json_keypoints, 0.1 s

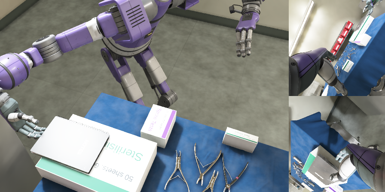R 190 -673 85, 90 44 -2, 4 -11 -99, 52, tips 15 14 124, 21 81 126, 4 80 125, -13 81 122. L 497 40 192, 52 -30 -80, -16 89 -43, 96, tips 15 12 123, 21 -106 124, 4 -106 125, -13 -107 122. Camera 837 -784 870, -48 45 -75, 69 73 -1
{"right": {"points": [82.4, -725.9, 87.1, 188.7, -668.9, 120.8, 191.2, -676.5, 49.7], "thumb": [14.7, 14.0, 124.5], "index": [20.8, 80.7, 125.5], "middle": [4.3, 80.2, 125.5], "ring": [-12.5, 81.0, 121.7]}, "left": {"points": [434.1, 76.1, 288.4, 487.6, 92.0, 167.4, 505.7, -11.1, 217.4], "thumb": [14.9, 12.1, 122.9], "index": [21.1, -105.7, 124.2], "middle": [4.0, -106.2, 125.3], "ring": [-12.6, -106.9, 121.5]}}

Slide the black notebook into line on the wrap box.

{"right": {"points": [80.9, -730.2, 97.8, 182.9, -660.7, 139.3, 189.4, -685.2, 41.7], "thumb": [14.7, -3.0, 124.4], "index": [20.8, 96.7, 125.5], "middle": [4.3, 97.2, 125.5], "ring": [-12.5, 97.0, 121.7]}, "left": {"points": [434.1, 76.2, 288.4, 487.6, 92.1, 167.4, 505.7, -11.0, 217.4], "thumb": [14.8, 12.0, 122.9]}}
